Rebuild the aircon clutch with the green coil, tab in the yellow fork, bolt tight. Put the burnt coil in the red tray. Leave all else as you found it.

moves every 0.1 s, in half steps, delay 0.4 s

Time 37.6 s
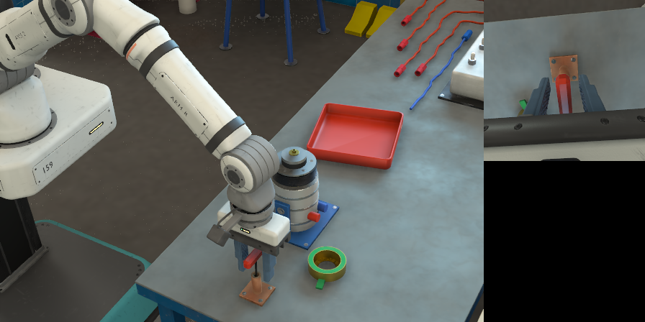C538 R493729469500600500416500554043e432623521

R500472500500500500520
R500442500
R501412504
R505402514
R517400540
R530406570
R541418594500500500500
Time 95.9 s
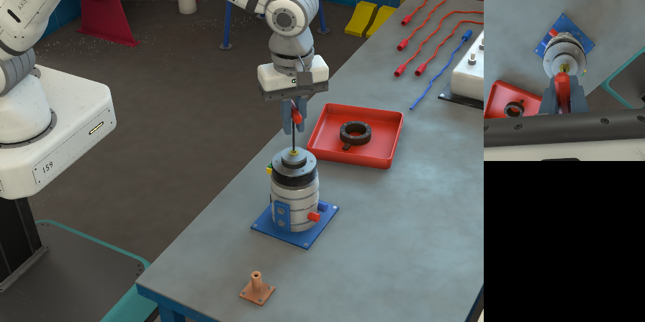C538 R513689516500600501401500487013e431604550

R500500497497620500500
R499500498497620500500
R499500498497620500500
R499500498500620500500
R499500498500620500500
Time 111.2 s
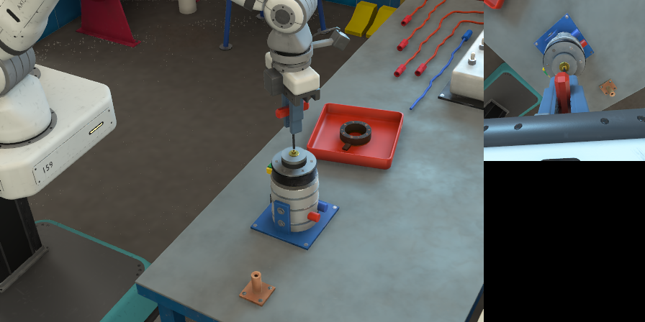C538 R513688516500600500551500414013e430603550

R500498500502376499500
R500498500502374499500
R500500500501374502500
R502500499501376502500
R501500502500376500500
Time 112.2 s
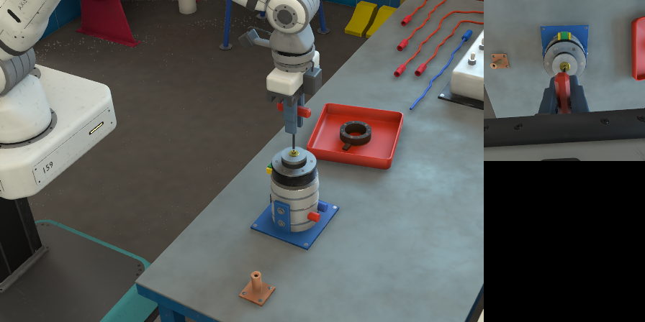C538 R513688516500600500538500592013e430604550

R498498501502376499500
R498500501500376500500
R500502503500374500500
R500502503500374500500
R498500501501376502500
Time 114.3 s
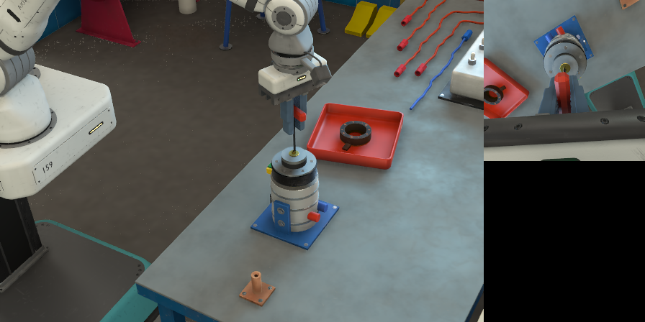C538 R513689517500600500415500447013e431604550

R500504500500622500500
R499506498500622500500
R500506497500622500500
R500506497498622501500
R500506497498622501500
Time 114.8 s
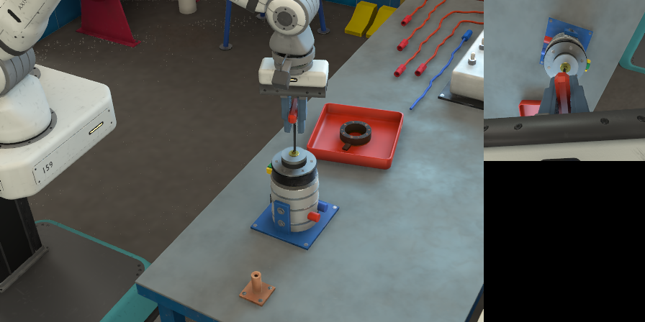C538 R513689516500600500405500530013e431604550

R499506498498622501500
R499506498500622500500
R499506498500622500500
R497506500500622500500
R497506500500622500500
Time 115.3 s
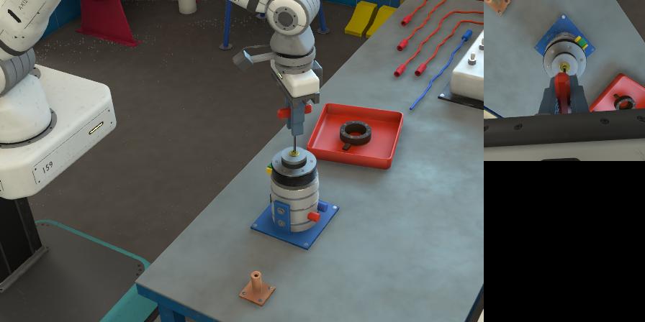C538 R513689516500600500481500598013e431604550

R497506500498622501500
R497506500498622501500
R500504500500622500500
R498500501499618498500
R498500501500600500500
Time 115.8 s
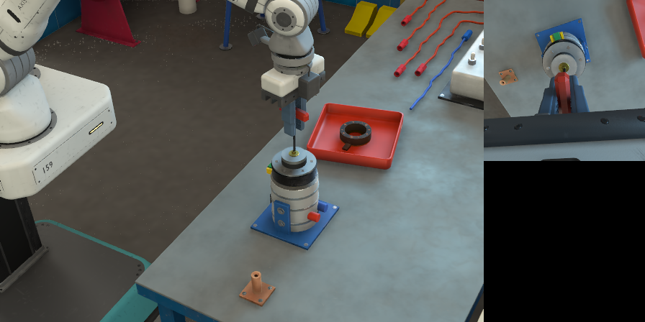C538 R513689516501600500577499563013e431604550

R500500500500580500500
R500500500500572500500
R501500502499570498500
R500500503499568498500
R501500502499568498500
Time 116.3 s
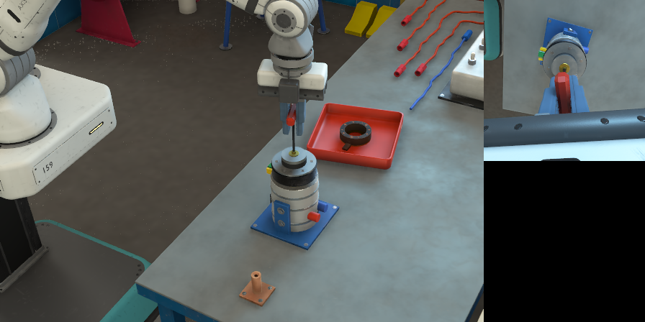C538 R513690516500600500596500470013e431604550

R501500502500570500500
R501500502500570500500
R501500502502568499500
R501500502500568497500
R501500502499570498500
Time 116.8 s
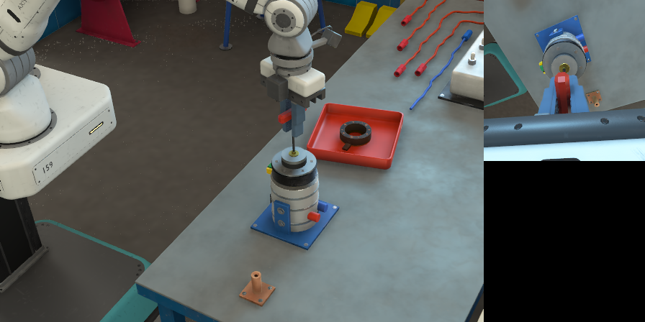C538 R513690516500600499560500420013e430604550

R501500502499566498500
R501500502502542499500
hold
hold
hold
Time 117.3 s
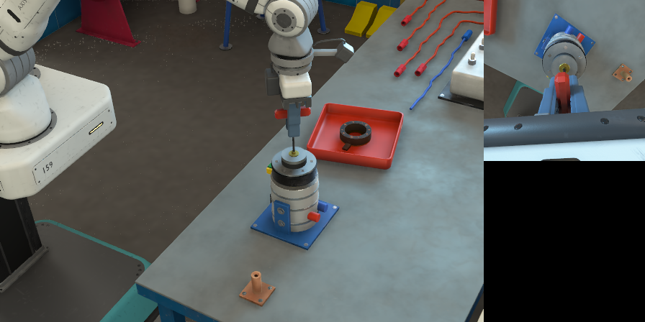C538 R513690516499600499503499400013e431604550

R501494502500492500500
R501488502500476500500
R500488500502438499500
R499492498502400499500
R499498498502380499500
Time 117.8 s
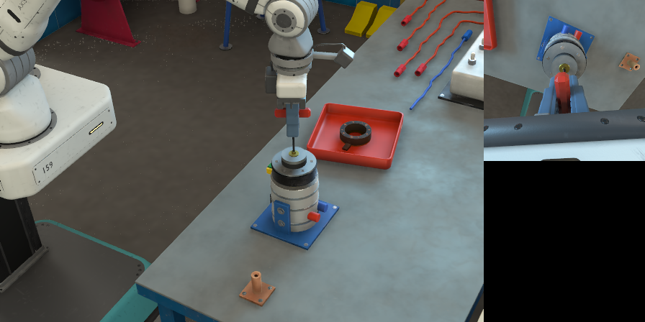C538 R513690516500600500491500400013e431604550

R500498500500376500500
R499498498500376500500
R500498497501376502500
R500500497501376502500
R502500499501376502500
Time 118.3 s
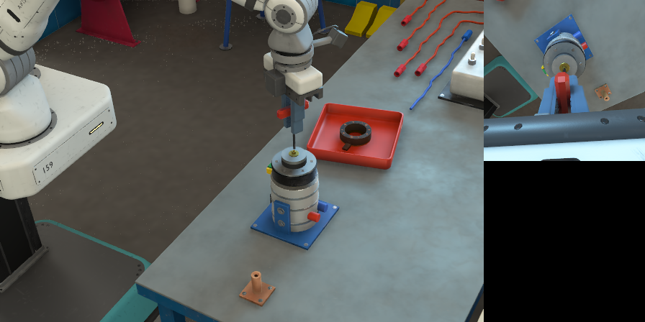C538 R513688516500600500560500420013e430604550

R500500500502374499500
R501500502502374499500
R500500500500376500500
R501498502500376500500
R501498502501376502500
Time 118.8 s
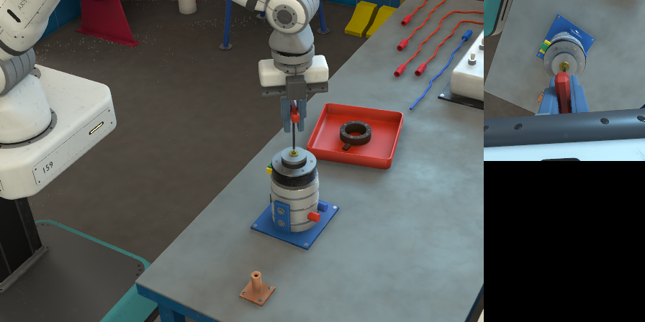C538 R513688516500600500598500518013e430604550

R501498502501374502500
R501500502500374500500
R500500500500376500500
R500500500500376500500
R501500502501376502500
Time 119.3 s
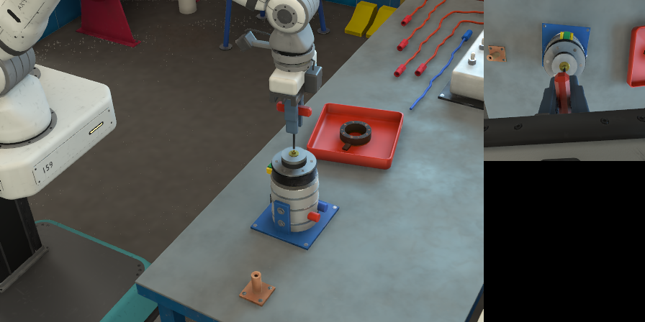C538 R513688516500600500528500596013e431604550

R500500503503374500500
R498498501502374499500
R497500500502376499500
R498500501500376500500
R498502501500376500500
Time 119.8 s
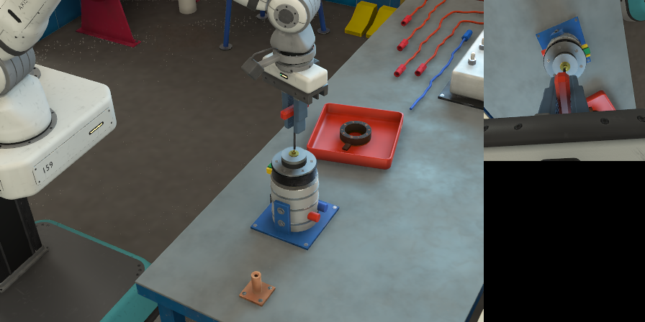C538 R513688516499600500426500567013e431604550

R498500501500382500500
R498500501500424500500
R500500500500470500500
hold
hold
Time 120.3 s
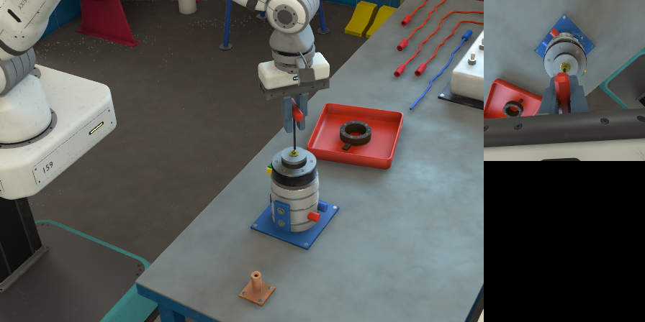C538 R513688517500600500407500464013e431604550

R497500500
R497502500500502500500
R497506500500504500500
R498508501500504500500
R500506500500506500500
R500502500500512500500
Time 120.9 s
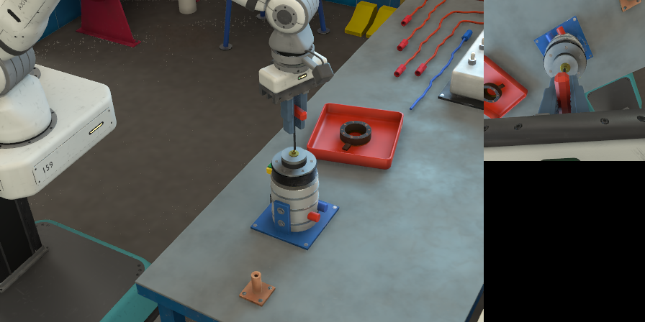C538 R513688516500600500417500444013e430604550

R500500500500534500500
R500498500500558500500
R502498499500572500500
R502498499500574500500
R500498500499574498500
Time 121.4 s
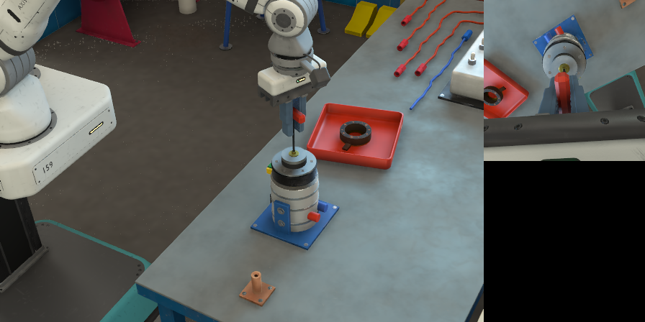C538 R513690516500600500414500448013e431604550

R500498500497574500500
R502498499497576500500
R502498499500576500500
R502498499500574500500
R502498499499574498500
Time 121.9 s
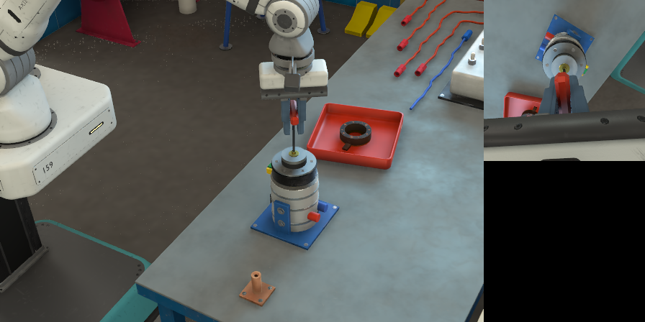C538 R513690516500600501400500505013e431604550

R500498500497574500500
R499498498499574498500
R499498498500574500500
R499498498500576500500
R499498498498576501500
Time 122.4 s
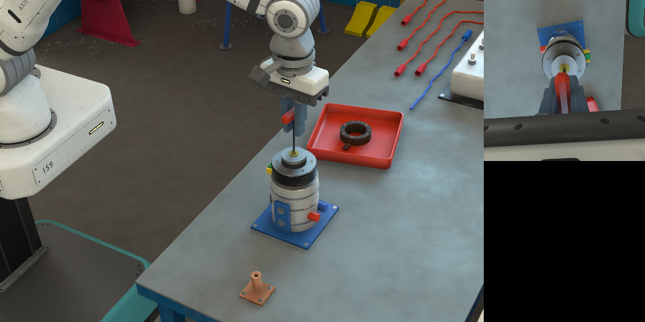C538 R513690516500600500425499566013e431604550

R499498498498574501500
R499498498498574501500
R499498498498574501500
R499498498497576500500
R499498498499576498500
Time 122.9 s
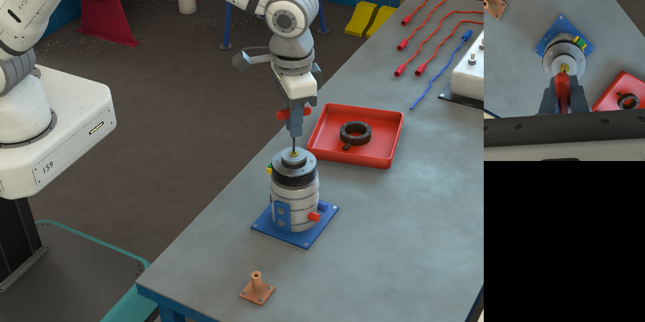C538 R513690516500600500482500598013e431604550

R499498498500574500500
R499498498500574500500
R497498500498574501500
R497498500497574500500
R497498500498574501500
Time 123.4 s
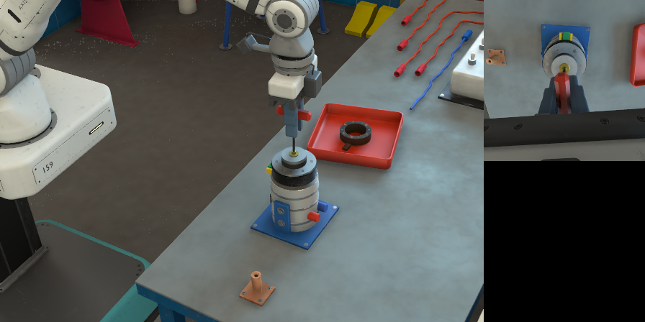C538 R513690516500600500547500588013e431604550

R497498500500576500500
R497498500500576500500
R497498500498574501500
R498498501498574501500
R498498501498574501500
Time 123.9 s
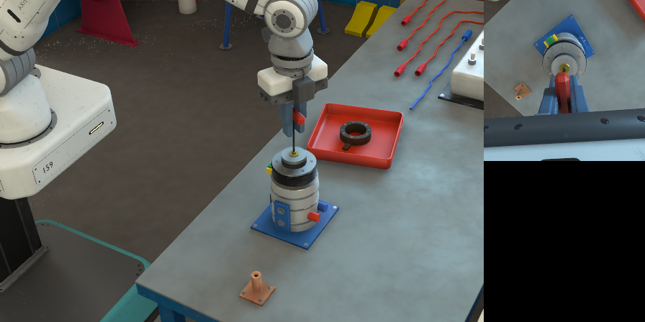C538 R513690516500600500592500540013e431604550

R497498500500574500500
R498498501500574500500
R498498501500576500500
R498498501498576501500
R498498501500574500500
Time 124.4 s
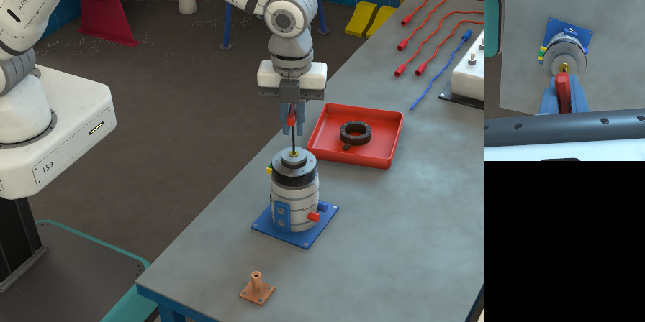C538 R513690516500600500597500475013e430604550

R498498501500574500500
R498498501500574500500
R498498501500576500500
R498498501500576500500
R500498503500570500500
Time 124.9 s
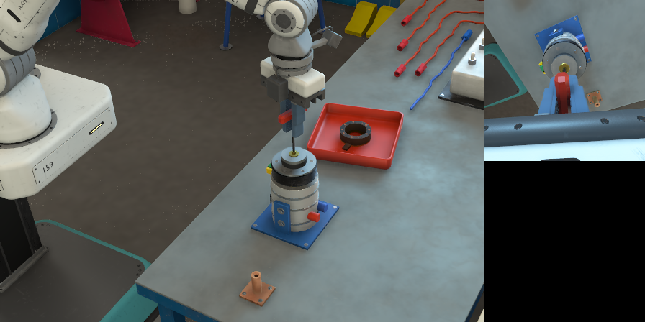C538 R513690516500600500560500420013e430604550

R500498503498544501500
hold
R498498501500502500500
hold
hold
